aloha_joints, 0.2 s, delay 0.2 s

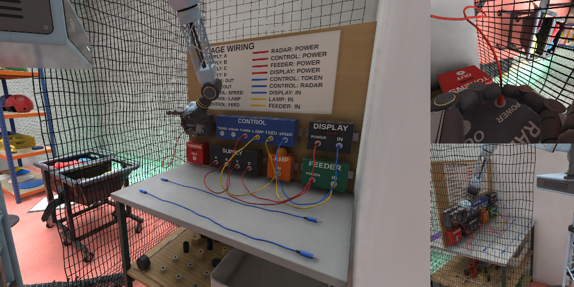R joints -45 66 -6 88 -98 -46 30, 536 637 201, -26 62 -74, -43 61 67, 0, tips 0 -14 159, 30 126 156, 0 9 161, -30 126 156. Torso joints 793. Base. Camera 228 -478 390, 38 90 -22, 92 -39 0
[-0.780, 1.153, -0.112, 1.530, -1.702, -0.797, 0.519, 0.00, 0.000, -0.014, 0.159, 0.030, 0.126, 0.156, 0.000, 0.009, 0.161, -0.030, 0.126, 0.156, 0.793, 0.000, 0.000, 0.000]

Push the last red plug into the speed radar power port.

[-0.768, 1.096, -0.098, 1.636, -1.667, -0.783, 0.447, 0.08, 0.000, -0.019, 0.158, 0.030, 0.125, 0.157, 0.000, 0.017, 0.160, -0.030, 0.125, 0.157, 0.793, 0.000, 0.000, 0.000]
